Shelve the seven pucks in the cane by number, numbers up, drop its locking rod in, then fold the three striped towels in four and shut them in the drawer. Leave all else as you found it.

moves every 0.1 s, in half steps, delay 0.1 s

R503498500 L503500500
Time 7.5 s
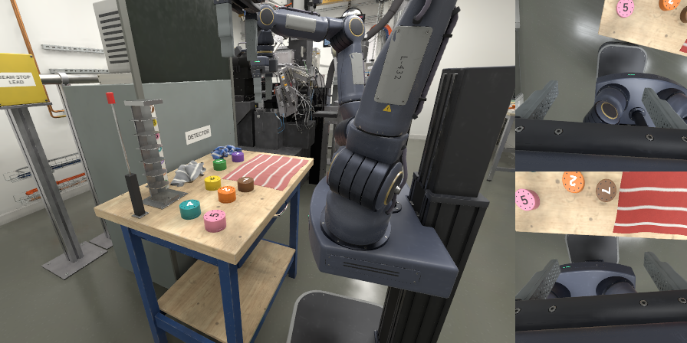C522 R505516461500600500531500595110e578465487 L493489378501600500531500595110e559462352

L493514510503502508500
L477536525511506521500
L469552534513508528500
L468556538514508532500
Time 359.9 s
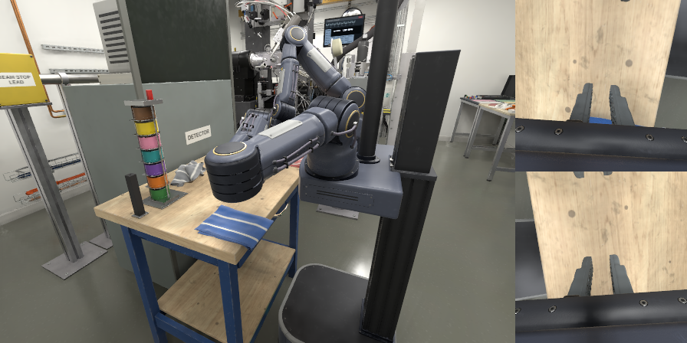C522 R502583474465593486414474543022e539464525 L491584447486595529586526457021e489536354

R470468562501504496525
R470470559501502496500
R470472559501502496509
R466474558500504497500
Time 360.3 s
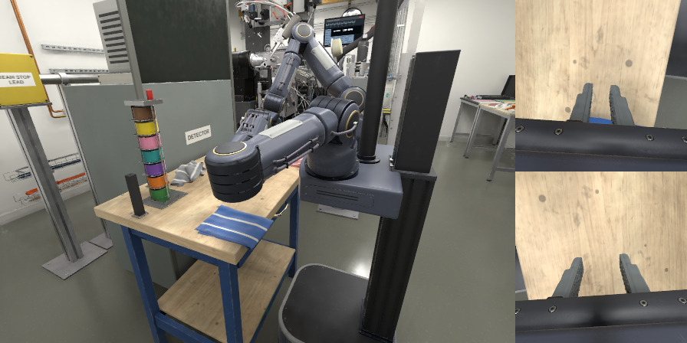C522 R494575489469594487414478546054e548462537 L491584447486595529586526457021e489536354

R461476557500504497506
R456478554498504496500
R451482550498504496500
R450486546498504496500
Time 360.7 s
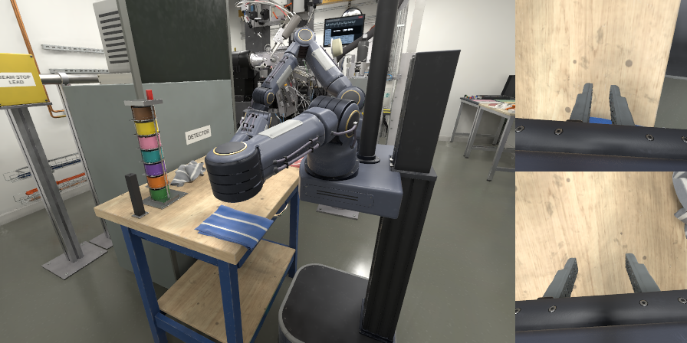C522 R485570501471595487415481549062e551467547 L491584447486595529586526457021e489536354

R447488543496504496505
R442490539496504496500e480542528
R439492539496504496503
R438494538496504496500
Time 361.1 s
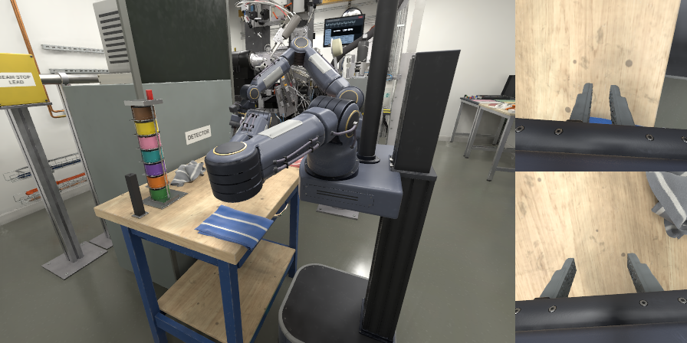C522 R472568510474596485416486552070e547475553 L491584447486595529586526457021e489536354

R439496534496504496500
R438496535497506497500
R439496534497506497505
R439496534496504496500
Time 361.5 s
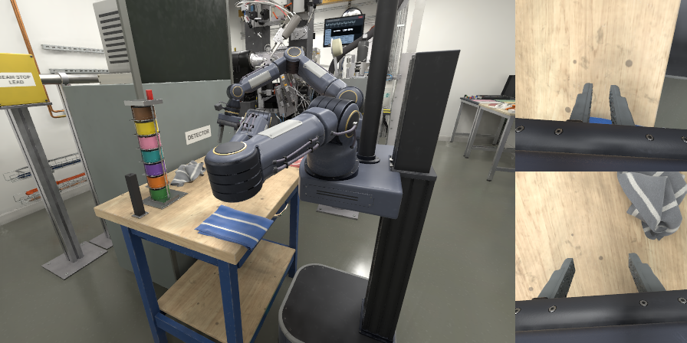C522 R460567517477596483417490555070e541481553 L491584447486595528586526457021e489536354

R438496535496504496500
R438496535497504497500
R435494535497506497505
R436496534496506496500
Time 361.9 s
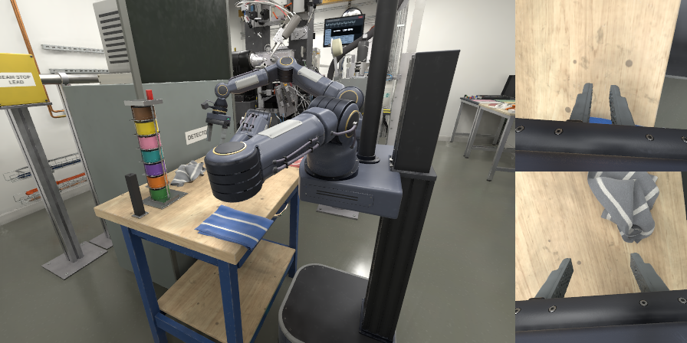C522 R444567526480596480418495558080e530494549 L491584447486595528586526457021e489536354

R443496532496504496500
R467496521
hold
hold
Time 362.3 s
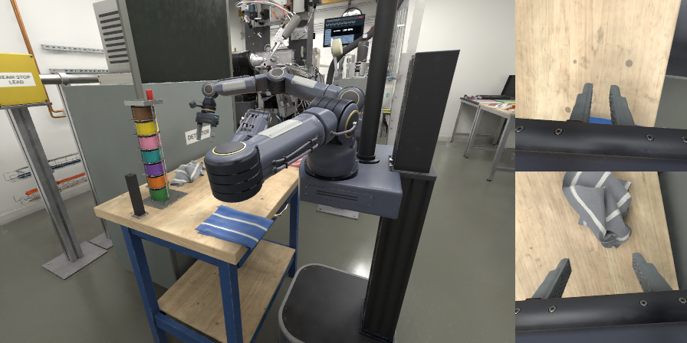C522 R434566531483596478420499560080e523502543 L491584447486595528586526457021e489536354

R503498503
R500504500501500501487
R497524494504496501500
R495548487506492500475
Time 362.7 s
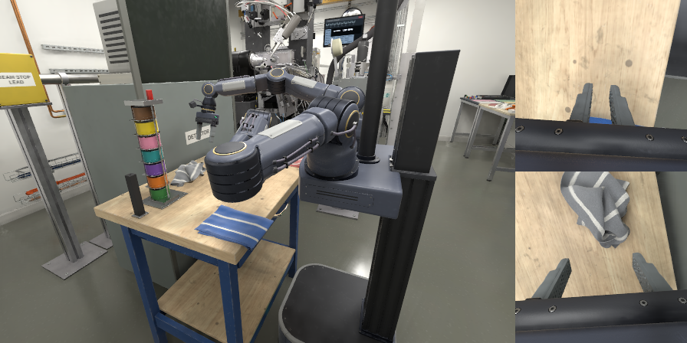C522 R434567531482596478420498560080e523502543 L491584447486595529586526457021e489536354

R492560485506488500500
R492560485507488501473
R494556486508488500500
R495550487507490501500
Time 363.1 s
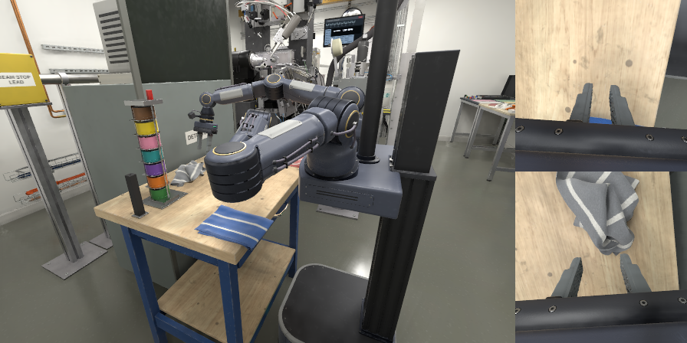C522 R432580528484597482415495552043e518510538 L491584447486595528586526457021e489536354

R495544490504494501500
R498538493
R498532496
R498528496501500501503
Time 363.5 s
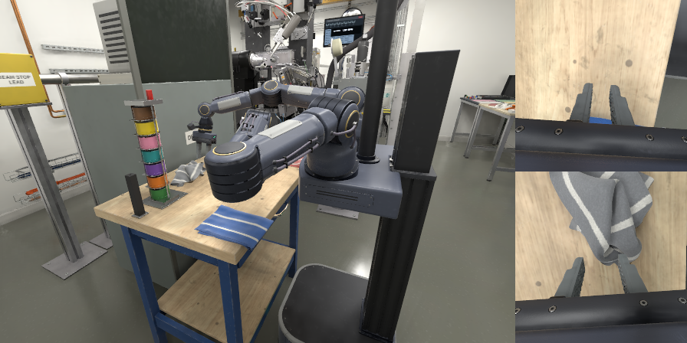C522 R430590526485598484413494549043e516516535 L491584447486595529586526457021e489536354

R500526494
R500522497
R501514499500500500496
hold
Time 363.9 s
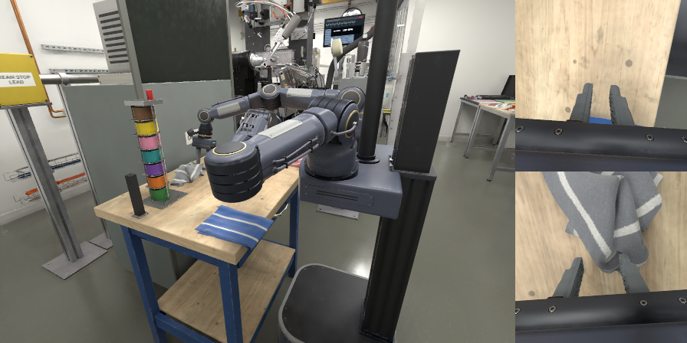C522 R430595525484598485413494548046e515519534 L491584447486595529586526457021e489536354

hold
hold
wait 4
R503496503
hold
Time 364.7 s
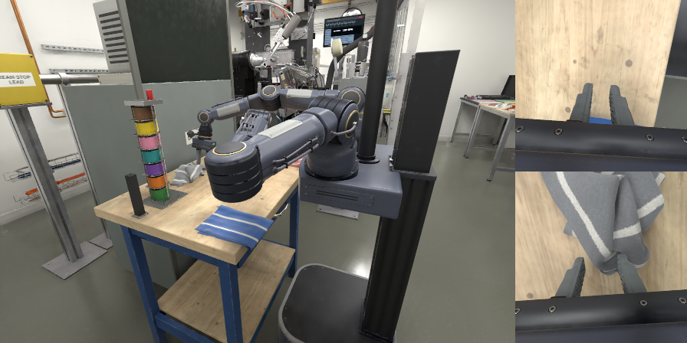C522 R429596525484598485413494548042e515520533 L491584447486595529586526457021e489536354

hold
hold
R503498500500500500460
R503498500500500500460
R503498500499500501460
